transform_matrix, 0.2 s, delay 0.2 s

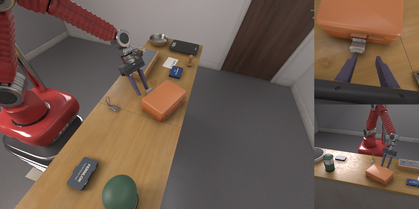R 545 284 937, 45 -17 -88, -37 -93 -1, 51. Camera 780 -266 1521, -17 63 -76, 95 32 5
matrix: 0.810 -0.372 0.452 0.545 -0.331 -0.928 -0.171 0.284 0.483 -0.012 -0.875 0.937; gripper: 0.051

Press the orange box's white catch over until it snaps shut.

matrix: 0.803 -0.376 0.462 0.561 -0.330 -0.927 -0.180 0.276 0.496 -0.008 -0.868 0.960
